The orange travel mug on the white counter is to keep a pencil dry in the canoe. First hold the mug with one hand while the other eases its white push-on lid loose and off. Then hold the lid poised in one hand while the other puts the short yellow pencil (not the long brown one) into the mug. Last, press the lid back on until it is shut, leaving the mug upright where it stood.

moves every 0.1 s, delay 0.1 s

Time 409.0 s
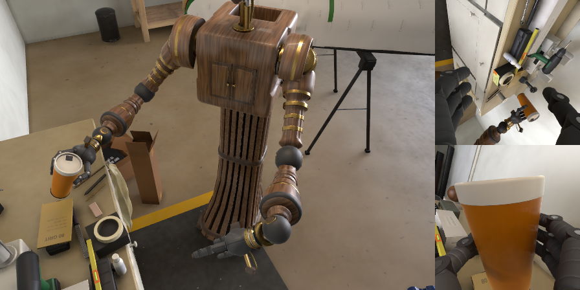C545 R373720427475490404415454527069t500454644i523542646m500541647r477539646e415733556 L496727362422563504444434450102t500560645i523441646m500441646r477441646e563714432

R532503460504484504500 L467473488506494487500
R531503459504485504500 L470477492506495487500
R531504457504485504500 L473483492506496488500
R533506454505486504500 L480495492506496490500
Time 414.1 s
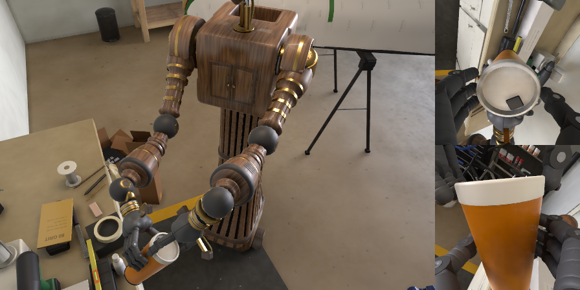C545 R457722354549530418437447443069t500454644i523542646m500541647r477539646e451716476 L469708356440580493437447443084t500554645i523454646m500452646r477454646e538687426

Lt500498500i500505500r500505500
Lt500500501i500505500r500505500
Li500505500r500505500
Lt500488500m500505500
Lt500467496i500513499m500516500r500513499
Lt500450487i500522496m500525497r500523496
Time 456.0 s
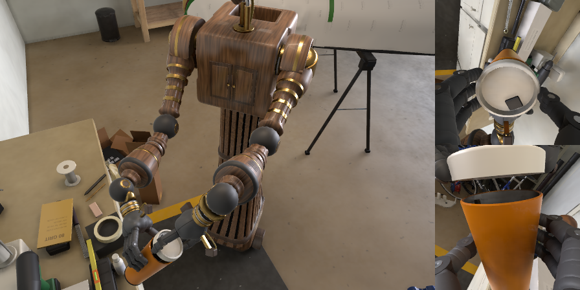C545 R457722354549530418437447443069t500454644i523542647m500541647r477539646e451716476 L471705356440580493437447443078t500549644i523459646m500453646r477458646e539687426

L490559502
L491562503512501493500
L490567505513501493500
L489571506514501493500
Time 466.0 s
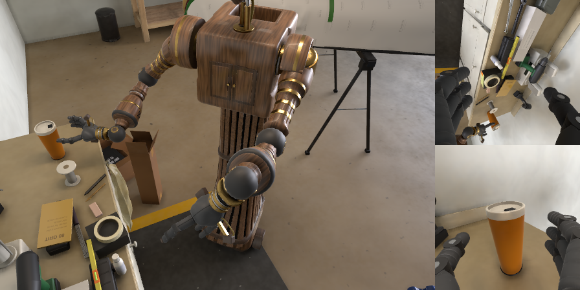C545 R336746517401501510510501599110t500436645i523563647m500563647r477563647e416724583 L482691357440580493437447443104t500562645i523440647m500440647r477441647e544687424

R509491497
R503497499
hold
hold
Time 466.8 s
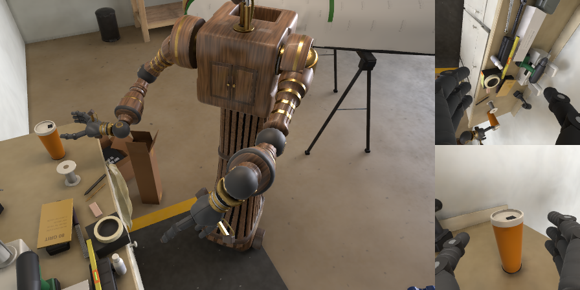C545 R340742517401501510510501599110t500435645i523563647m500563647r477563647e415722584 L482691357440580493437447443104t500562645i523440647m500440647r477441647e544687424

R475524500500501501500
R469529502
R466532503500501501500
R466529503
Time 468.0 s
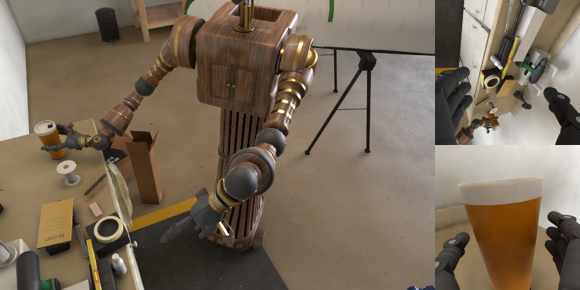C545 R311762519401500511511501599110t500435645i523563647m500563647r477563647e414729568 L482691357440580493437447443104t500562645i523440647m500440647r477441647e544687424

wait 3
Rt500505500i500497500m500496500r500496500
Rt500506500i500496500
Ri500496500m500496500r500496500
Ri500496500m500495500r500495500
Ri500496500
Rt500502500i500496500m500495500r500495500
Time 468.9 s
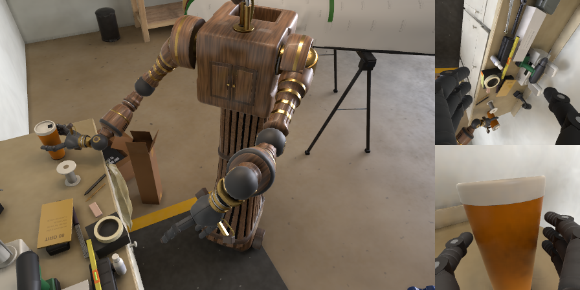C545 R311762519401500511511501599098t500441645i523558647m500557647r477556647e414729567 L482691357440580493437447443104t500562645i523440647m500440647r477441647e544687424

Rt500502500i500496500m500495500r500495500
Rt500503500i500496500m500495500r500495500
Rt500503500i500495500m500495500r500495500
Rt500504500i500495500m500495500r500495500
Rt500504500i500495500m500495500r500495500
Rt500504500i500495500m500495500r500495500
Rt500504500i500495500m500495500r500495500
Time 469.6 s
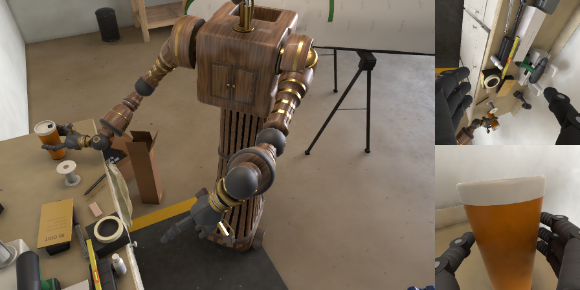C545 R311762519401500511511501599084t500446645i523549647m500547647r477547647e414729567 L482691357440580493437447443104t500562645i523440647m500440647r477441647e544687424

Rt500505500i500495500m500495500r500495500
Rt500505500i500495500m500495500r500495500
Rt500505500i500495500m500495500r500495500
Rt500505500i500495500m500495500r500495500
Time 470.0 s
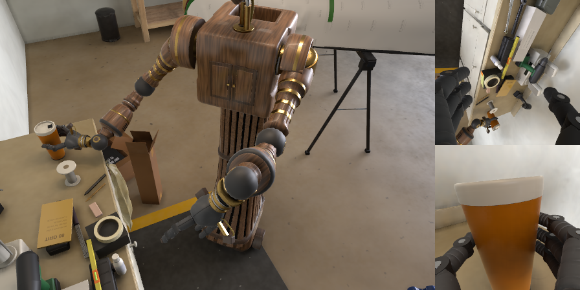C545 R311762519401500511511501599075t500450645i523544647m500543647r477542647e414729567 L482691357440580493437447443104t500562645i523440647m500440647r477441647e544687424

Rt500499500i500501500m500501500r500495500
Rt500510500i500496500m500496500
Rt500531495i500486498m500486498r500487498
Rt500548487i500476496m500476496r500477496
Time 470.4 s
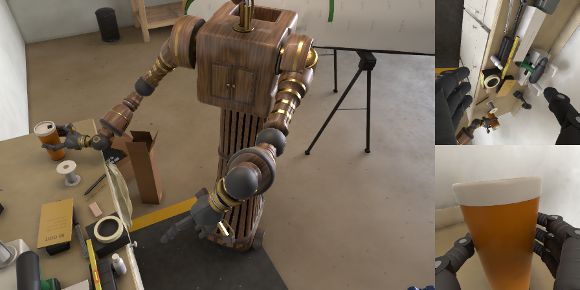C545 R311762519401500511511501599072t500451645i523543647m500541647r477539647e414729567 L482691357440580493437447443104t500562645i523440647m500440647r477441647e544687424

Rt500551483i500473495m500473494r500474494
Rt500551482i500470494m500471493r500471493
Rm500470494
R496502501t500550483 L496523494
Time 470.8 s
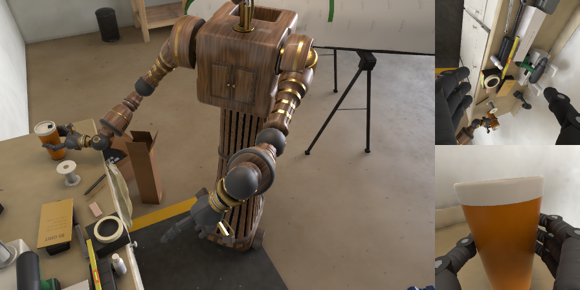C545 R311762519401500511511501599069t500454644i523542646m500541646r477539647e414729567 L482691357440580493437447443104t500562645i523440647m500440647r477441647e544687424

R496499501 L495526494
R496494501 L493530494
R497486498501499502500 L490535494
R498478493501498502500 L489537493
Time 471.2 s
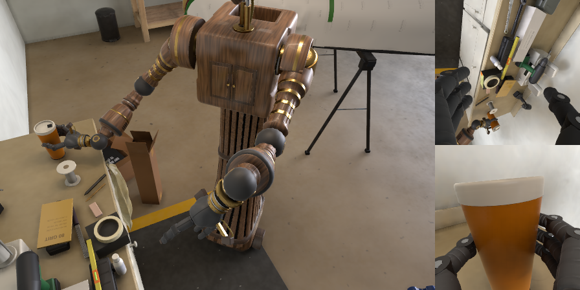C545 R310759519401500510510500599069t500454644i523542646m500541646r477539647e413727569 L480692357440580493437447443104t500562645i523440647m500440647r477441647e543688424

R500470485502495504500 L491537494
R502464476504491506500 L492536494508500497500
R506464466505487508500 L494534495
R509466459506485509500
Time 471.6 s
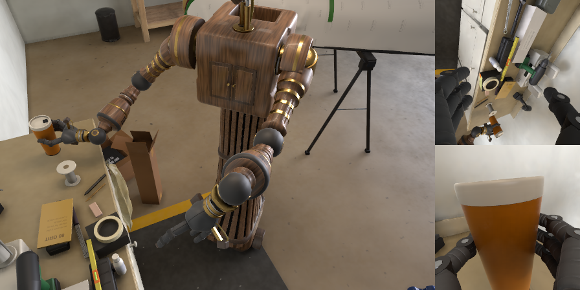C545 R312744510400494499499496600069t500454644i523542646m500541646r477539647e409722573 L478696356440579492437447443104t500562645i523440647m500440647r477441647e542688425

R513468457507484510500
R516471456507483509500
R520475456507482508500 L497529496
R523478456507481508500
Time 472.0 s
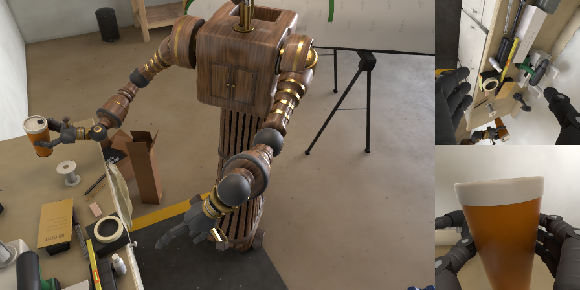C545 R319731492404484475478485596069t500454644i523542646m500541646r477539647e408721574 L478696356440579492437447443104t500562645i523440647m500440647r477441647e542688425

R525483456507481507500
R527488455507480506500
R530493455507480505500
R531496456507480503500
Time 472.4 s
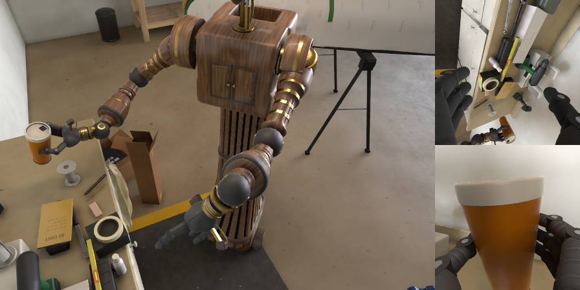C545 R335721468421480442449471581069t500454644i523542646m500541646r477539647e408722573 L478696356440579492437447443104t500562645i523440647m500440647r477441647e542688425

R532499458507480503500
R533502458507480503500
R534504459507480502500
R534503459506480503500
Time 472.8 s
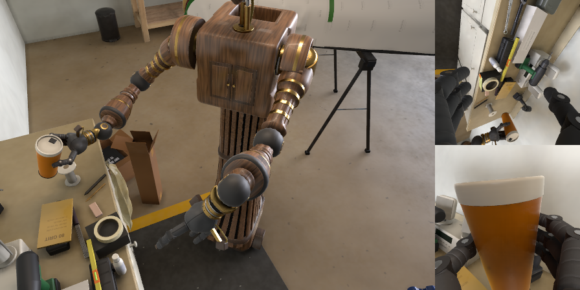C545 R353719448444484419428461557069t500454644i523542646m500541646r477539647e410726568 L478696356440579492437447443104t500562645i523440647m500440647r477441647e542688425

R535503459506480503500
R534504459506481503500
R533505459505482504500
R533504458505482504500
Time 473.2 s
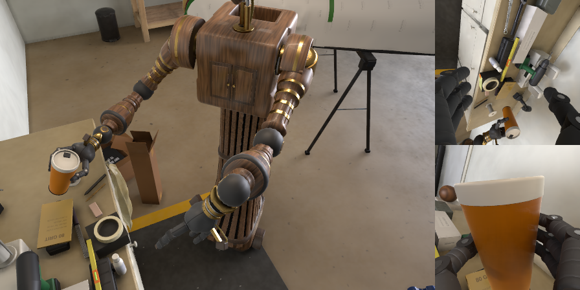C545 R372719429473489404416455529069t500454644i523542646m500541646r477539647e416733556 L478697356440579492437447443104t500562645i523440647m500440647r477441647e542688425

R533504456504483504500
R533504455504484504500
R532505455504485504500
R532505454505486504500
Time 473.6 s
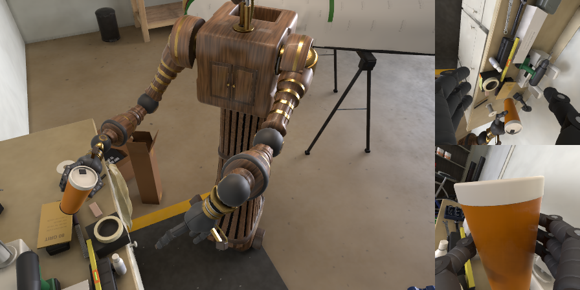C545 R389719411497493400414449506069t500454644i523542646m500541646r477539647e421737541 L478697356440579492437447443104t500562645i523440647m500440647r477441647e542688425

R533506453505486504500
R533506453506487504500
R533510452507489503500
R534514451508490502500
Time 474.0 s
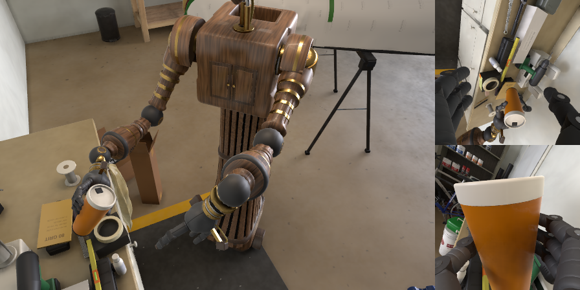C545 R407719392519500402419444484069t500454644i523542646m500541646r477539647e429737518 L478697356440579492437447443104t500562645i523440647m500440647r477441647e542688425

R536518452510490501500
R539523454511490501500
R542529456513490501500
R545535458514490501500
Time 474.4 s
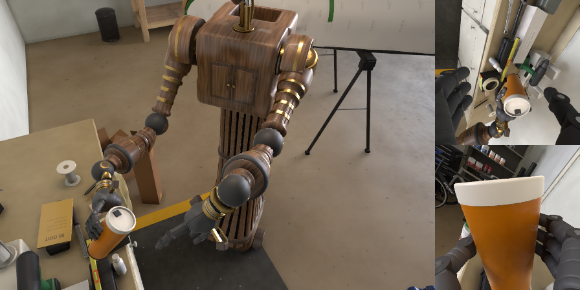C545 R426721372534511407425444466069t500454644i523542646m500541646r477539647e438730497 L478697356440579492437447443104t500562645i523440647m500440647r477441647e542688425

R547538462515491501500
R547540468515491501500
R542538476515492500500
R535537483513494499500
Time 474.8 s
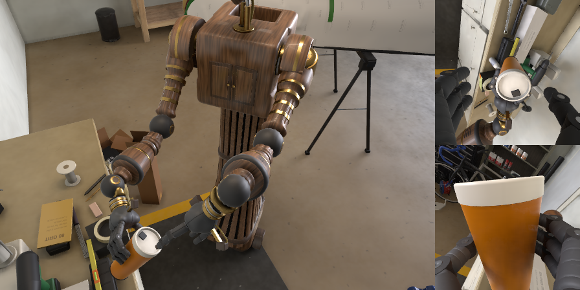C545 R449724357546526415434446448069t500454644i523542646m500541646r477539647e448717479 L478697356440579492437447443104t500562645i523440647m500440647r477441647e542688425

R524535490511496498500
R514534495
R507535496508498498500
hold
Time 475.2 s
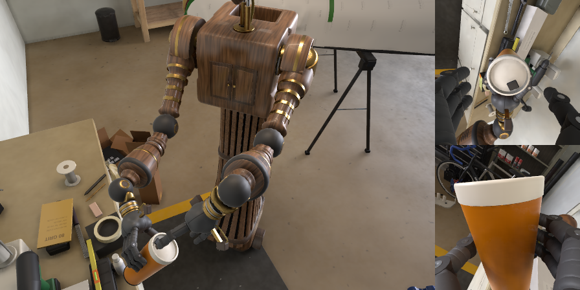C545 R457722354549530418437447443069t500454644i523542646m500541646r477539647e451716476 L478697356440579492437447443104t500562645i523440647m500440647r477441647e542688425

hold
R504538496
hold
hold
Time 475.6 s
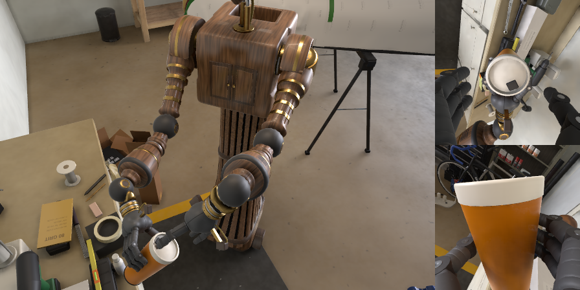C545 R457722354549530418437447443069t500454644i523542646m500541646r477539647e451715476 L478697356440579492437447443104t500562645i523440647m500440647r477441647e542688425

L496526497
hold
hold
hold
L495530496
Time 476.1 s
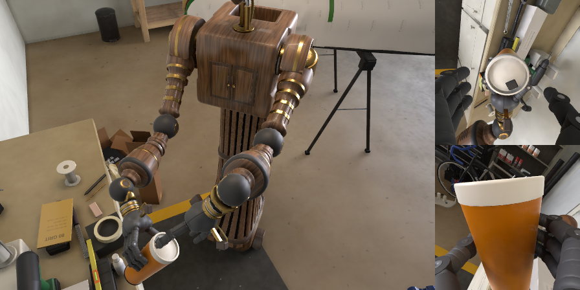C545 R457722354549530418437447443069t500454644i523542646m500541646r477539647e451716476 L478696356440579492437447443104t500562645i523440647m500440647r477441647e542688425

L492534497
L488540498
L486546498
L484550498509501496500
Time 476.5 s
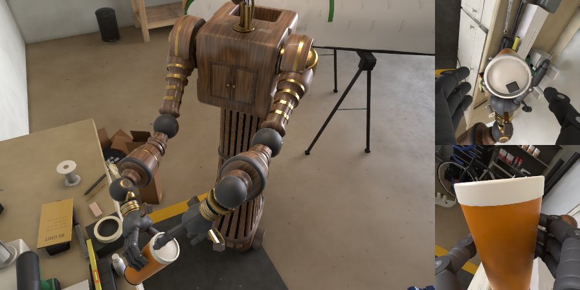C545 R457722354549530418437447443069t500454644i523542646m500541646r477539647e451716476 L475700356439579492438446443104t500562645i523440647m500440647r477441647e541689426

L483553498
L485553499510501496500
L488554500
L491551500511501495500
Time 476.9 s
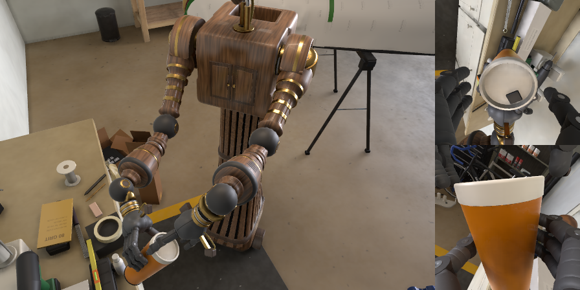C545 R457722354549530418437447443069t500454644i523542646m500541646r477539647e451716476 L470706356439579492438446443104t500562645i523440647m500440647r477441647e539689426

L493548501
hold
L497546502
hold
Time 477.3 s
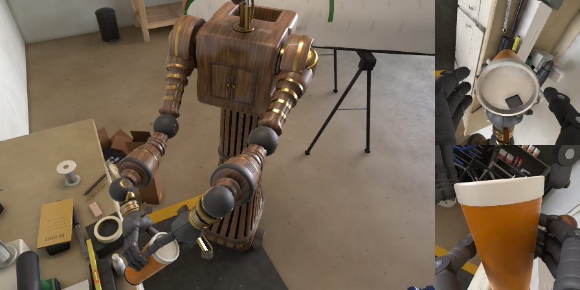C545 R457722354549530418437447443069t500454644i523542646m500541646r477539647e451716476 L469707356439579492438446443104t500562645i523440647m500440647r477441647e538688427

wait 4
L497544501
hold
hold
hold
Lt500495500i500504500m500504500r500503500
Li500505500r500504500
Lt500495500i500505500m500505500
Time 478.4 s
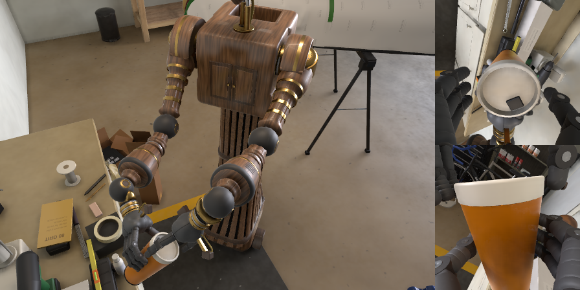C545 R457722354549530418437447443069t500454644i523542646m500541646r477539647e451716476 L469708356439579492438446443103t500561645i523441646m500441647r477441647e538688427

Li500505500m500505500r500504500
Lt500498500i500505500m500505500r500504500
Lt500498500i500505500m500505500r500504500
Lt500497500i500506500m500505500r500504500
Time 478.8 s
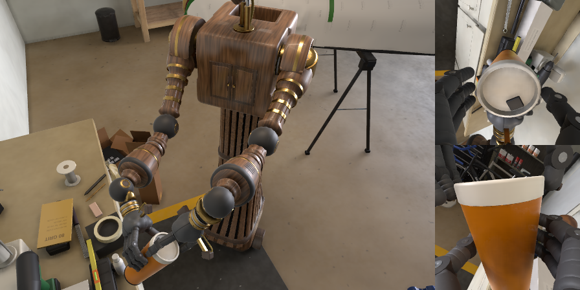C545 R457722354549530418437447443069t500454644i523542646m500541646r477539647e451716476 L469708356439579492438446443092t500557645i523447646m500447647r477446647e538688427

Lt500496500i500506500m500505500r500504500
Lt500496500i500505500m500505500r500504500
Lt500496500i500505500m500505500r500504500
Lt500496500i500505500m500499500r500504500
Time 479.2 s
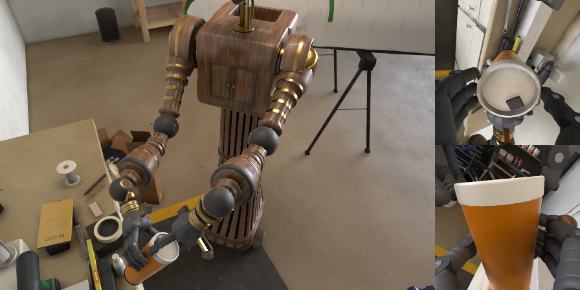C545 R457722354549530418437447443069t500454644i523542646m500541646r477539647e451716476 L469708356439579492438446443084t500554645i523454646m500452647r477451647e538688427

Lt500501500i500505500m500499500r500505500
Lt500501500i500505500r500505500
Li500501500r500505500
Lr500505500
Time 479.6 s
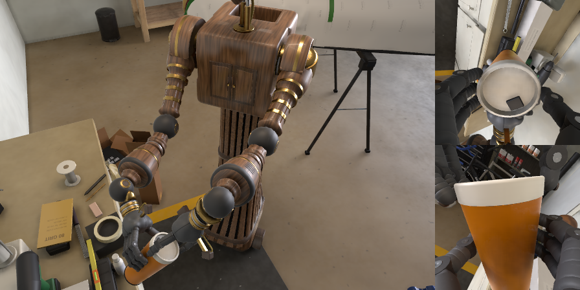C545 R457722354549530418437447443069t500454644i523542646m500541646r477539647e451716476 L469708356439579492438446443085t500554645i523458646m500451647r477456647e538688427

Lr500505500
Lt500487500i500505500m500505500
Lt500466496i500515498m500515499r500514498
Lt500450488i500524496m500525498r500524496
Lt500447484i500527494m500528496r500528494
Lt500447484i500529494m500530496r500530494
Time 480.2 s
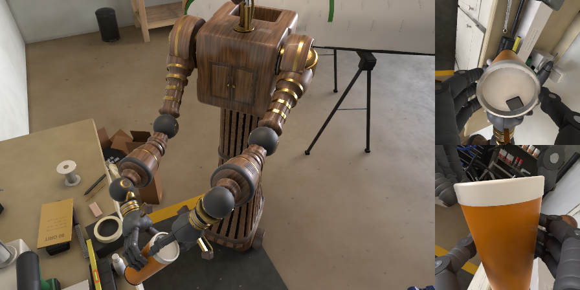C545 R457722354549530418437447443069t500454644i523542646m500541646r477539647e451716476 L469708356439579492438446443079t500549645i523460646m500453646r477458647e538688427

hold
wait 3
L498543502
L499542502
L500540502
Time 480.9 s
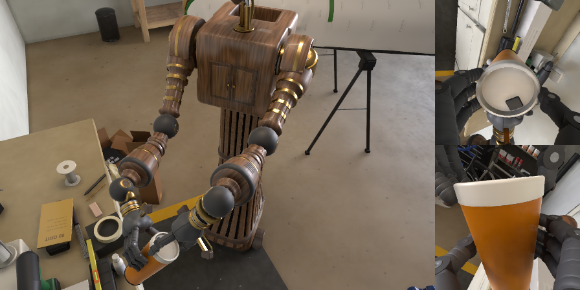C545 R457722354549530418437447443069t500454644i523542646m500541646r477539647e451716476 L469707356439579492437446444079t500549645i523460646m500453647r477458647e538688427

L501537501
L502535501511501495500
L503533501510501496500
L503532500
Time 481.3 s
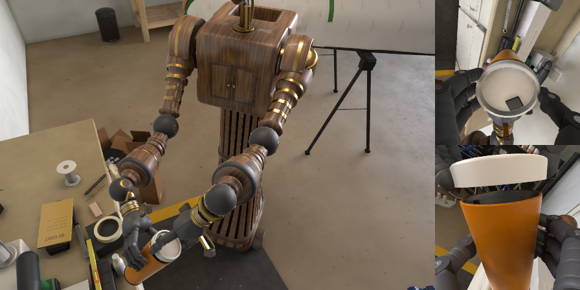C545 R457722354549530418437447443069t500454644i523542646m500541646r477539647e451716476 L471705356439579492437446443079t500549645i523460646m500453646r477458647e539688426

L502529500
L502523499509500496500
L504521499508500496500
L505519498508501497500
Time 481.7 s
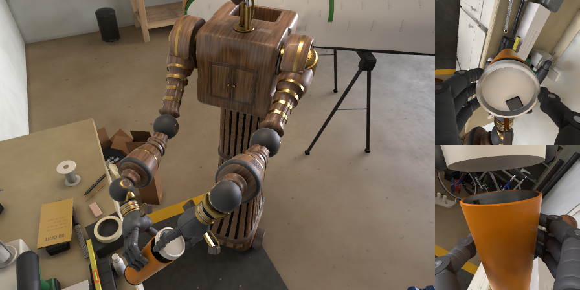C545 R457722354549530418437447443069t500454644i523542646m500541646r477539647e451716476 L473702356439579492438447443079t500549645i523460646m500453646r477458647e540689426

L505517498
L503517497507501497500
L501519496
L499522496
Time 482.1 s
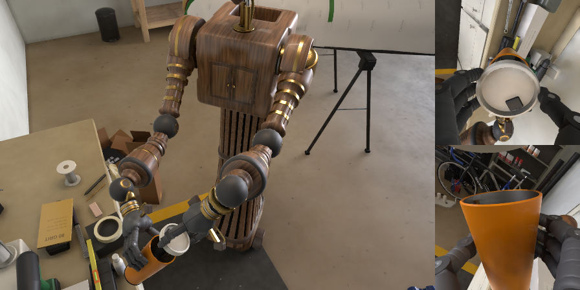C545 R457722354549530418437447443069t500454644i523542646m500541646r477539647e451716476 L477698357439579492437447443079t500549645i523460646m500453646r477458647e541689425

hold
hold
R498541496507499498500
R491543498506500498500
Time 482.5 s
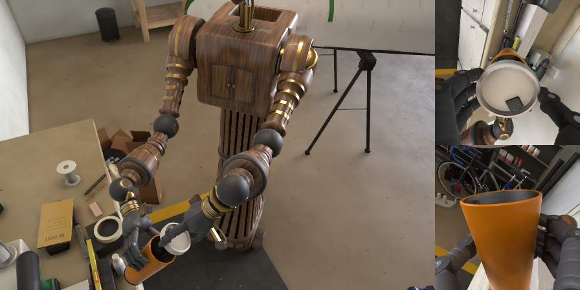C545 R456722354548530418437447444069t500454644i523542646m500541646r477539647e450716476 L477697357439579492437447443079t500549645i523460646m500453646r477458647e542689425

R480541502502502499500
R469537508498505500500
R458531517495508502500
R453524524491510503500
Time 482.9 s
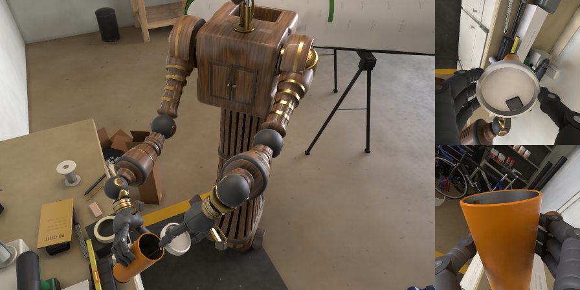C545 R445724358542524412435441453069t500454644i523542646m500541646r477539647e448720481 L477697357439579492437447443079t500549645i523460646m500453646r477458647e542689425

R453518532489511505500
R456513538489511506500
R461511544489511506500
R467509548490511507500
